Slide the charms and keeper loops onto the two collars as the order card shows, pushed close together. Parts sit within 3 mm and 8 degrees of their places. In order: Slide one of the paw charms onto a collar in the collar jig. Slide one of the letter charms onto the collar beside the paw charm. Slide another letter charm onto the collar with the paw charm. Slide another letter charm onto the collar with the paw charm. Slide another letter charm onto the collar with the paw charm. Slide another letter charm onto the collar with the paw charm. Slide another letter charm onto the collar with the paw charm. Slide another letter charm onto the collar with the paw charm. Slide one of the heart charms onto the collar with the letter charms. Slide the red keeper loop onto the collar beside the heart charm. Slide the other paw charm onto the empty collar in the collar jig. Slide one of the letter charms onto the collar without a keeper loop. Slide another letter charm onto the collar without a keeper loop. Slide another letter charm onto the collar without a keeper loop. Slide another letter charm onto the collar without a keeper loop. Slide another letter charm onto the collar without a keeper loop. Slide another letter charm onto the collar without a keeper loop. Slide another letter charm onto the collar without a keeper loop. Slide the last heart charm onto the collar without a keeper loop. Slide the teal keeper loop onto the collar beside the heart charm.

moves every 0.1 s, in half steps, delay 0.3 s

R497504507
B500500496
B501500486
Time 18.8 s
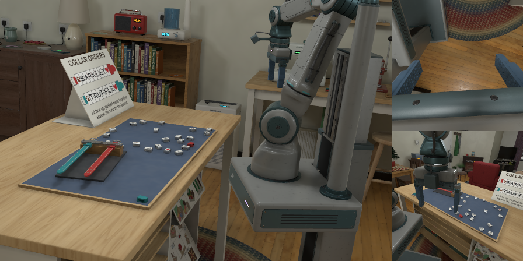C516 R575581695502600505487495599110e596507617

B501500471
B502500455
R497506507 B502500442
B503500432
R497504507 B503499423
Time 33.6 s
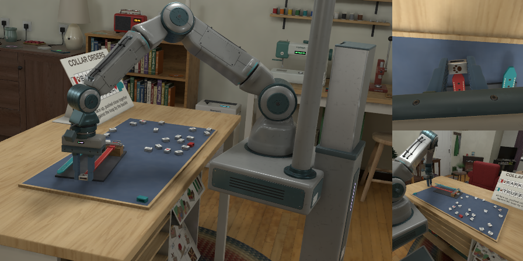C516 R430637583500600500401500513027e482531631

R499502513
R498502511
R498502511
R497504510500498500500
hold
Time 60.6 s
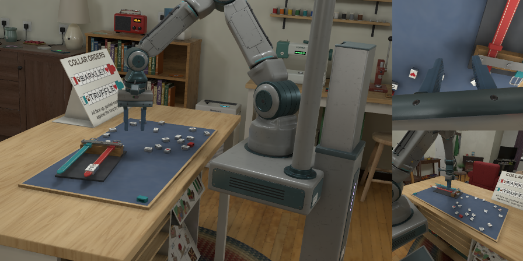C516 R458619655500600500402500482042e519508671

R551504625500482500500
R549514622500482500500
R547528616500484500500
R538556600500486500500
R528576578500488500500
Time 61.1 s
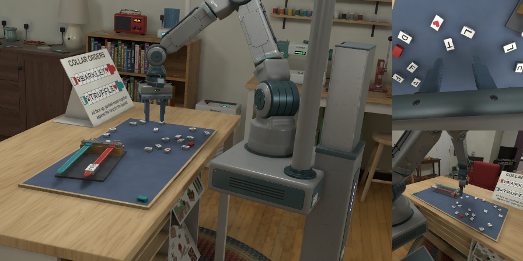C516 R471620687500600500406500466042e536509684

R513584547500492500500
R504576524502496499500
R500548507
R497520502
hold
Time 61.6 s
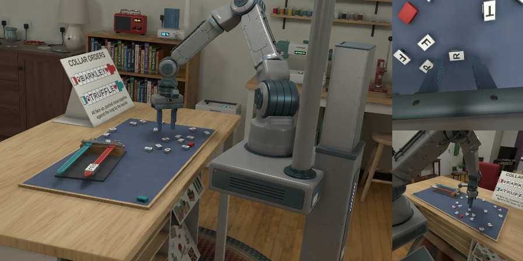C516 R480637706500600500410500456042e540521698

hold
hold
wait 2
R498504504
hold
hold
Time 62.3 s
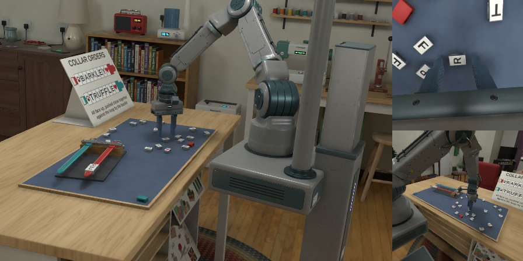C516 R480639706500600500410500456042e539522698

hold
R497512502
R497522502
R497530502
R497532500
R498526501
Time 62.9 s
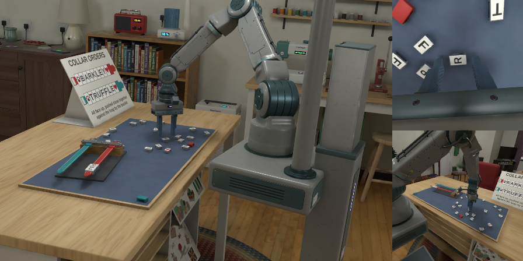C516 R480640707500600500410500457042e539522699

R497518502
hold
hold
R497506502500500500478
hold
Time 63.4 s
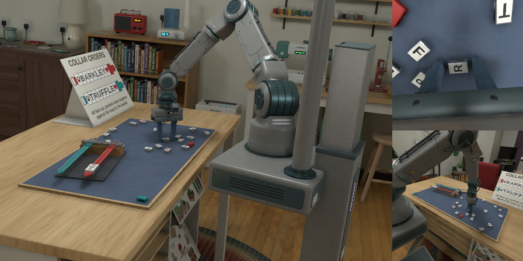C516 R480645707500600500410500457042e536525700

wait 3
R498506501500500500490
hold
hold
R497470495
R492436481499502498500
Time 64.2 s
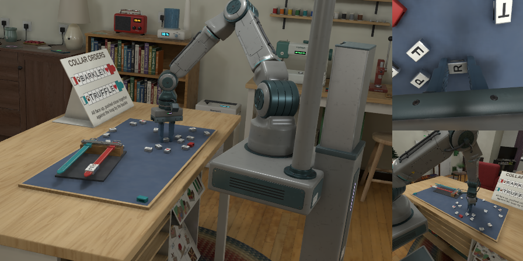C516 R480645707500600500410500457027e536525701

R479422449500506500500
R466438416500510500500e511432436
R452462390500514500500
R447482376499516498500
R446496370499516498500
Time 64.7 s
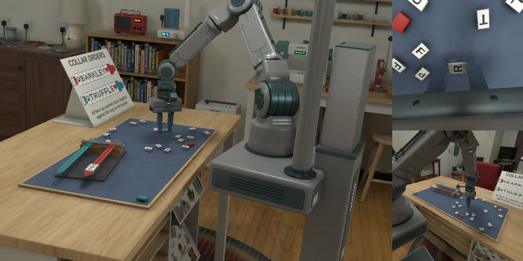C516 R477632697500600500408500460027e537516693

R446502370500518500500
R446502370498518501500
R444502368498518501500
R443502369500518500500
R444502368500518500500
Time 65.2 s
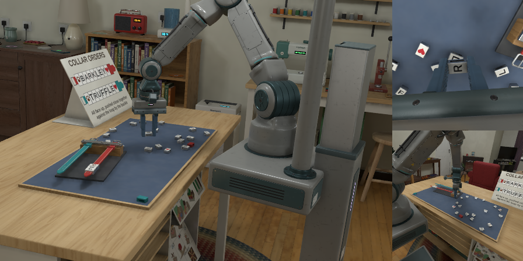C516 R464630665500600500403500474027e522512679

R444502368500516500500
R446502370500516503500
R446502370500518503500
R446502367498518501500
R444502368500518500500e459510421
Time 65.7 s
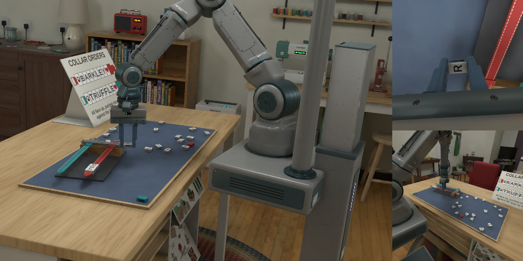C516 R452630634501600500401501487027e508513666

R444504368500518500500
R444504368500516500500
R446506370500516500500
R451516381500514503500
R460530404500510503500
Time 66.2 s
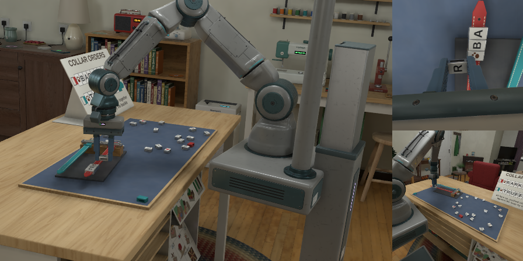C516 R437630598501600500400501505027e490522643

R474536450
R489536491
R498522518
R502510523
R502502523
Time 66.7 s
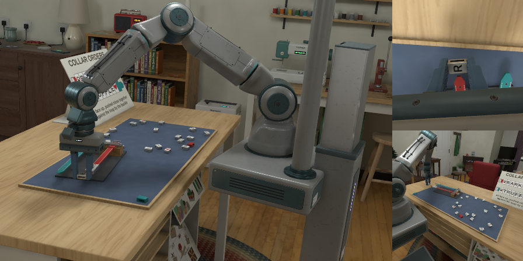C516 R429636579500600500401500512027e481532630

R500502522
R499502516
hold
hold
hold
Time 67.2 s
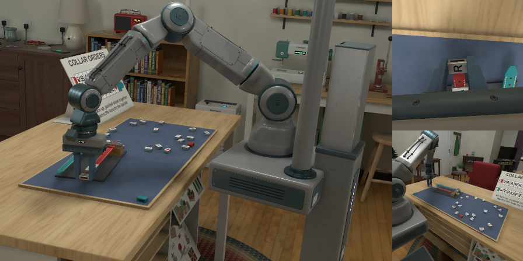C516 R430637584500600500401500512027e482531633

hold
hold
R496504498
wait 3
R499502516
R501502529
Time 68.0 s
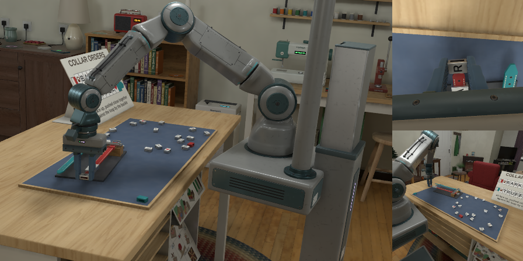C516 R430637584500600500401500512027e482531633

R502500548
R503502554
R502502548
R502502530500500500511
R499502513
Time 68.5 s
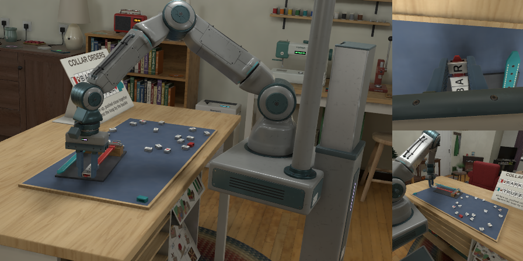C516 R431637590500600500401500512027e483530636

hold
hold
hold
hold
R495462506499498498500
R493426515499496498500
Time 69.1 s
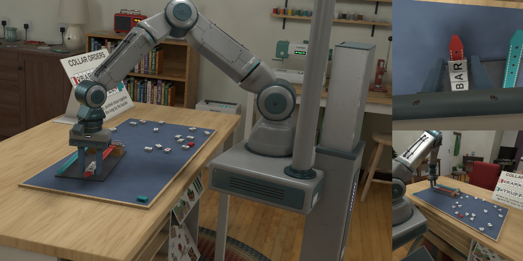C516 R431637596499600500401499512038e485528640

R492426535500492500500
R495460555502484499504
R490488587500472497500
R488498616499460498500e539480573
R489502635499454498500e542484585
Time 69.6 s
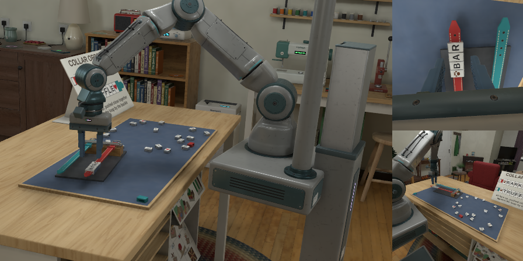C516 R431624602500600500400500506041e490522645

R489504637500450500500e545488581
R488504633500450500500
R489504635500450500500
R487502636499450498500
R487502636499450498500
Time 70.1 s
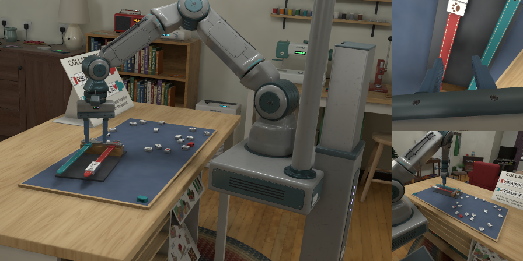C516 R429624634500600500406500467042e496525665

R486502634500450500500
R487504636500450500500
R487504636500450500500
R486504637500450500500
R486506637500450500500e539522556
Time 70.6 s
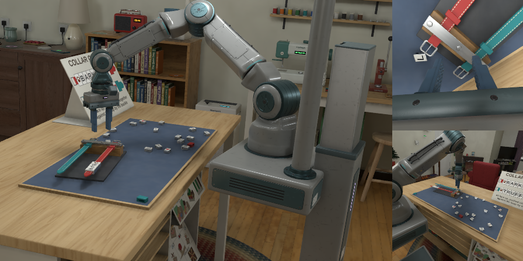C516 R427624664500600500425500434042e501530680

R486516634500450500500
R487538621500456500500
R487556600500462500500
R487568565500476500500
R489568537500488500500
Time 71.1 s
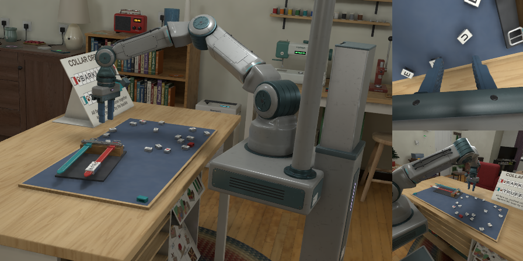C516 R426627701500600500463500407042e506546696

R492546513501496502500
hold
hold
R495502503
hold
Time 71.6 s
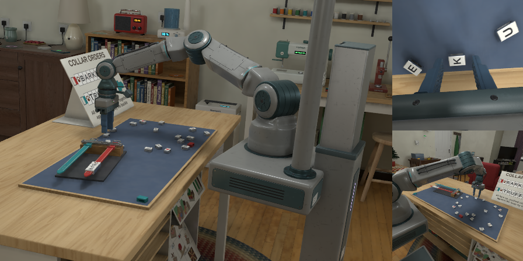C516 R424639710500600500474500403042e503556698

hold
hold
R493502505
hold
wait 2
R494514502
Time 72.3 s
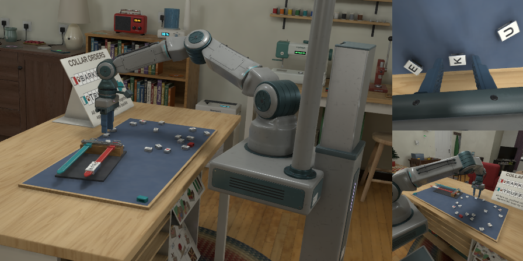C516 R424639710500600500474500404042e504556698

R494524502
R495532503499498498500
R495530503
R495524503
R494518502
hold
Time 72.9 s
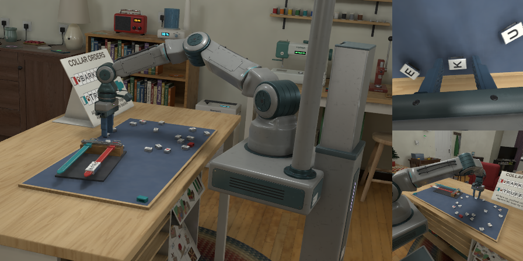C516 R424643710500600500474500403042e503558699

hold
R495506503500500500478
hold
hold
hold
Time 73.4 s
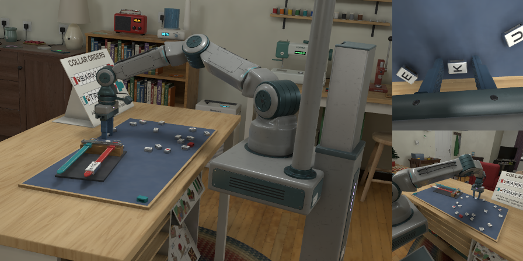C516 R424645710500600500475500403040e502560699

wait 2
R496472498500502500490
R499438484500504500500
R500422451500514500500e539406492
R500438417500524500500e532404483
R500462388500534500500e523406470
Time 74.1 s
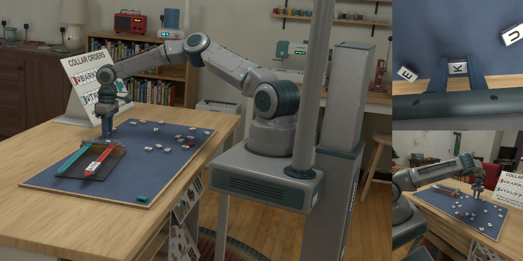C516 R425639709500600500473500404027e504555698

R500478371500540500500e513410459
R503494364500544500500
R501500365500544500500
R502504367499546498500
R501502365499546498500
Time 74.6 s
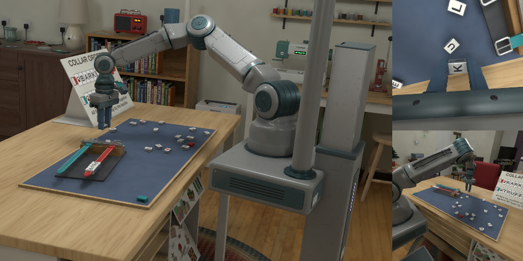C516 R425629681499600501447500415027e503540690

R503502364500546500500
R501500362500544503500
R503502364498544501500
R501502365500546500500
R501502365500546500500
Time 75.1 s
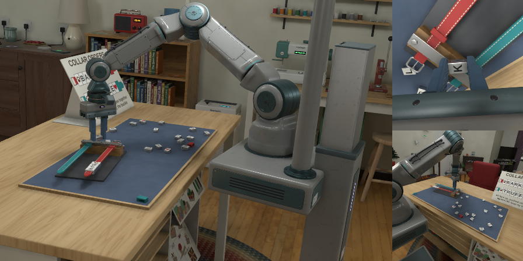C516 R427630650500600501421501439027e497533677

R501500362500546500500e491466414
R501502365498544501500
R500502364498544501500
R501502362500544500500
R504506366500542500500
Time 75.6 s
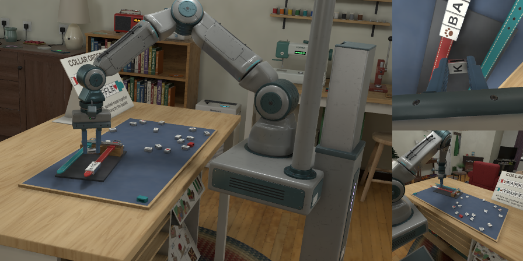C516 R428630612500600500402500478027e488528653

R501520382500534500500
R500532405498524501500
R500538451
R501534492498504501500
R501522519
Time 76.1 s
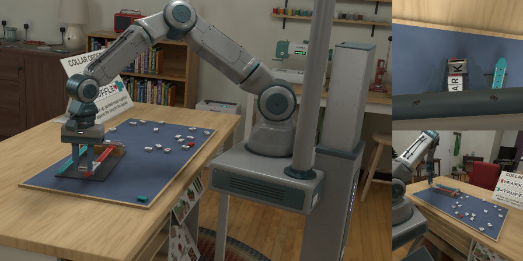C516 R429633580500600500400500510027e482531631

R500510524
R499502523
R500502522502500499500
hold
hold
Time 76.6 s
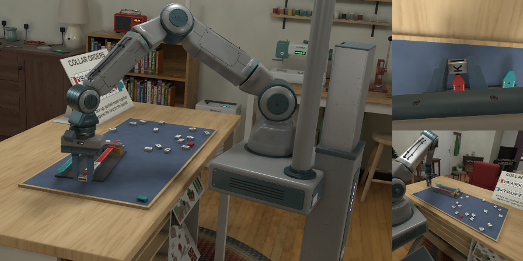C516 R430637582500600499401500512027e482532631

hold
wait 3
R499502498
hold
hold
hold
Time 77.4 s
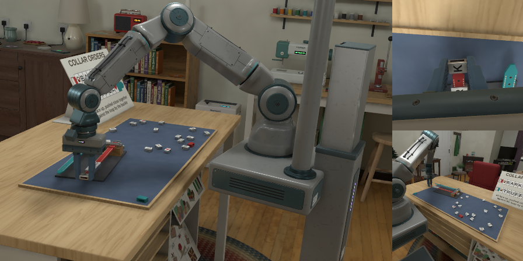C516 R430637584500600500401500512027e482531633

R499502516
R500502532
R501502550
R502504555
R500502546
R501502529500500500511
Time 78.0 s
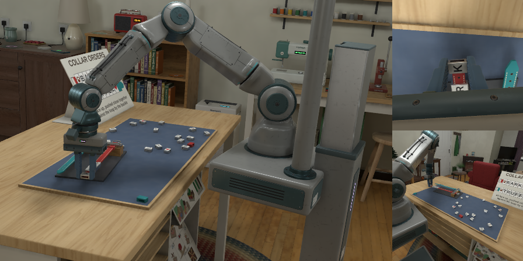C516 R430637586500600500401500512027e483531634

R499502513
hold
hold
hold
hold
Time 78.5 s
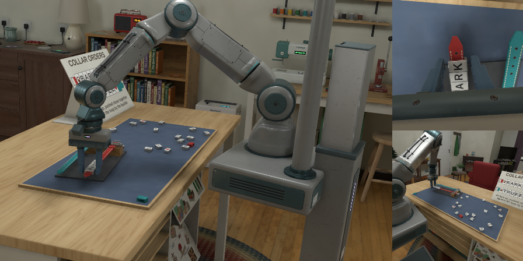C516 R431637596500600500401500512038e485528640

R495458503500498500500e531458505
R496416508500496500500
R496406522500492500500
R502434538499488498500
R502468569499482498500
R508488599499476498500
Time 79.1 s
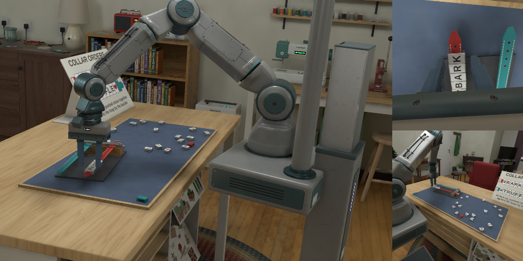C516 R431629596499600500401499511038e488525642

R510500622500472500500
R511502631500468500500
R512504633499468498500
R512504636500468497500
R512504636502468499500
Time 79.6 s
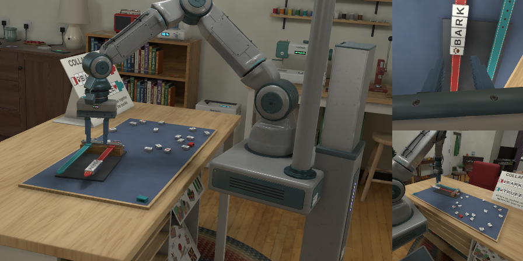C516 R433619615500600500400500494038e496519654

R512502636500468500500e564484567
R512502636500468500500
R511504634499468498500
R510508615500472500500
R507518593500476500500
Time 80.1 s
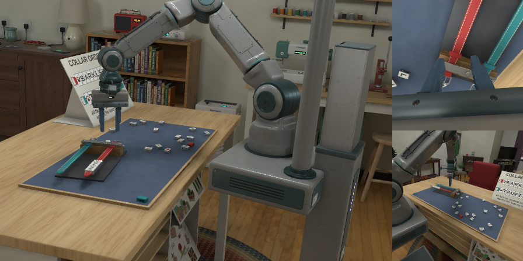C516 R437619649500600500406500466038e506519673

R503550567500478500500
R498586546500478500500
R496596522500484500500
R495582511500492500500
R496548501
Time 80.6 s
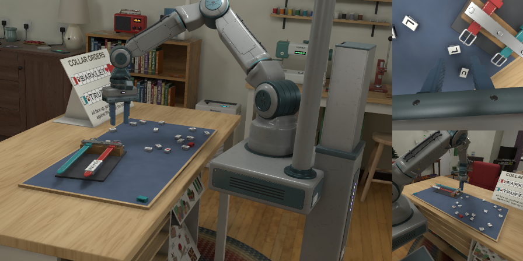C516 R441626677500600500418500443038e512528688

hold
R497504502
hold
hold
hold
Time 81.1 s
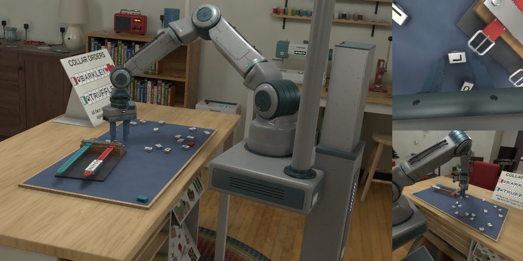C516 R440639679500600500421500439038e509534690

hold
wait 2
R497510502500498500497
R497520502
R496528501500498500500
R496530501
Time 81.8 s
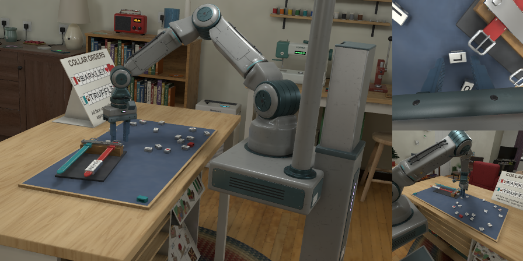C516 R440639679500600500421500439038e509534690

R496526501
R497518502
hold
hold
hold
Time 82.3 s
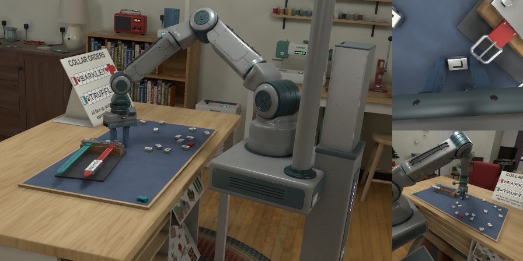C516 R440645679500600500422500438035e507537691

R497504502500500500485
hold
hold
hold
hold
hold
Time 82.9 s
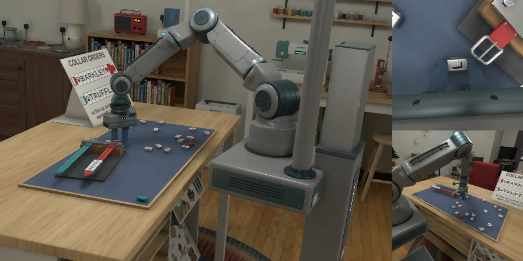C516 R440645679500600500422499438027e507537691

R497460502502502499490
R497418500502504499500e550428484
R498396490500508500500
R497412475499514498500
R490446444499518498500
R484478411500520500500
R482500383500524500500
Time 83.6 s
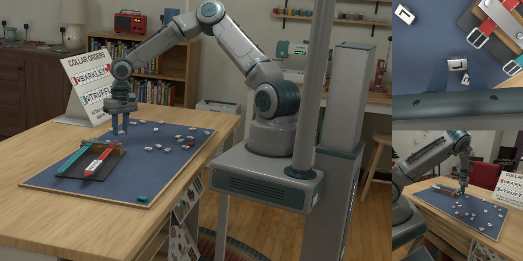C516 R441630678500600500419500441027e511530689

R482502369500526500500
R480502360500528500500
R481502357498528501500
R480502360498530501500
R480502360498530501500
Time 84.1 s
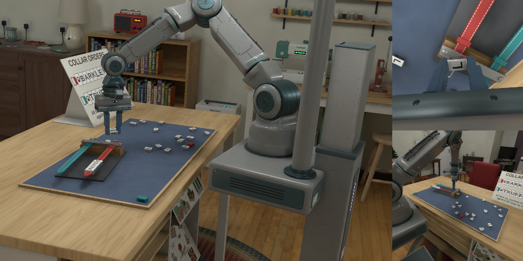C516 R438625652500600500409500458027e506522677

R479502358500528500500
R481502357500528500500e477488411
R479502358500528500500
R480504360500528500500
R481508362498528501500
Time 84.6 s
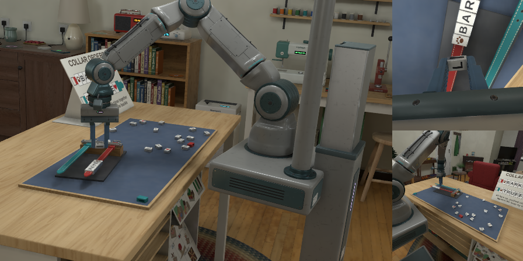C516 R433625616500600500402500483027e495521657

R483516371500528503500
R488536406501522502500
R492554447500514500500
R497556495
R500544522498502501500
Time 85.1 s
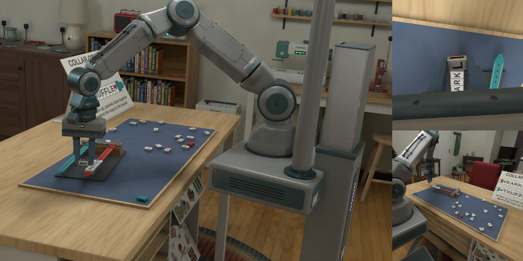C516 R429628580500600500400500509027e484528631

R503526532
R501512526
R502504523
R500502522
hold
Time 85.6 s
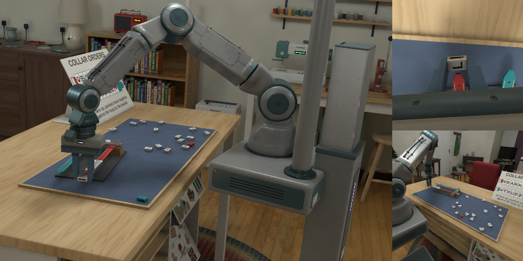C516 R430637582500600500401500512027e482532631

hold
hold
hold
hold
hold
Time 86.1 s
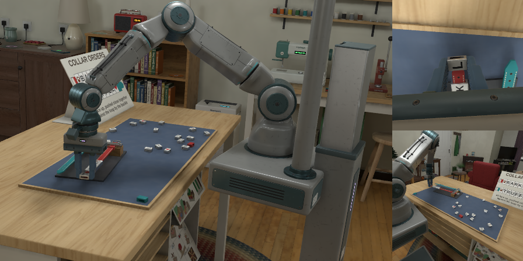C516 R430637585500600500401500512027e483531633

R497504500
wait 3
R500502514
R502502530
R502502548
R502502555
R500502546
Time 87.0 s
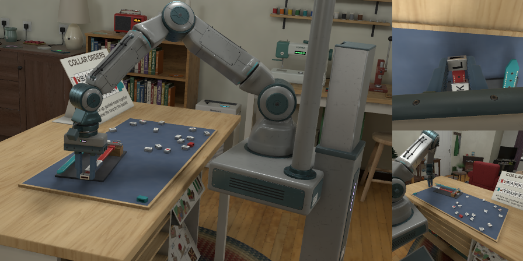C516 R431637586500600500401500512027e483531634

R500502532500500500511
R499502516
hold
hold
hold
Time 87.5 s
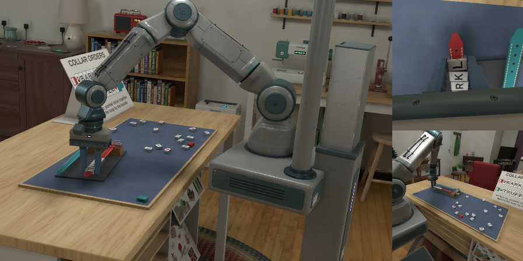C516 R432637597499600500401499512038e485528641

hold
R495462506e531460505
R493426515
R494426536500498500500
R497462558499494498504
R494490592500490497500
